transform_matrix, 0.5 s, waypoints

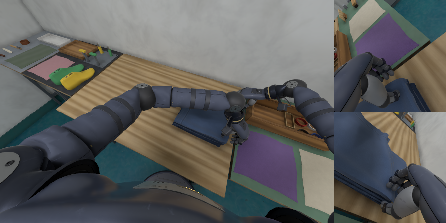R 584 -287 77, 3 13 -99, 29 95 13, 32, tips 15 24 124, 21 70 125, 4 70 125, -12 71 121, -28 73 109. L 374 -222 77, 4 13 -99, 29 95 14, 33, tips 15 -23 124, 20 -71 125, 4 -71 125, -13 -71 122, -28 -73 109. Base. Head 12 56. Camera 119 14 599, 55 12 -83, 21 -98 0
right matrix: -0.956 0.292 0.030 0.584 0.293 0.947 0.131 -0.287 0.010 0.134 -0.991 0.077; gripper: 0.032; thumb: 0.015 0.024 0.124; index: 0.021 0.070 0.125; middle: 0.004 0.070 0.125; ring: -0.012 0.071 0.121; little: -0.028 0.073 0.109
left matrix: -0.956 0.292 0.039 0.374 0.294 0.946 0.133 -0.222 0.002 0.139 -0.990 0.077; gripper: 0.033; thumb: 0.015 -0.023 0.124; index: 0.020 -0.071 0.125; middle: 0.004 -0.071 0.125; ring: -0.013 -0.071 0.122; little: -0.028 -0.073 0.109
base: 0.000 0.000 0.000
head: 0.209 0.979

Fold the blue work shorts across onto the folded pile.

right matrix: -0.956 0.292 0.030 0.584 0.293 0.947 0.131 -0.286 0.010 0.134 -0.991 0.085; gripper: 0.069; thumb: 0.015 0.002 0.124; index: 0.021 0.092 0.125; middle: 0.004 0.090 0.126; ring: -0.012 0.089 0.122; little: -0.028 0.092 0.108
left matrix: -0.956 0.291 0.039 0.376 0.294 0.946 0.133 -0.219 0.002 0.139 -0.990 0.092; gripper: 0.069; thumb: 0.015 -0.002 0.124; index: 0.021 -0.092 0.125; middle: 0.004 -0.091 0.125; ring: -0.012 -0.089 0.122; little: -0.028 -0.093 0.108
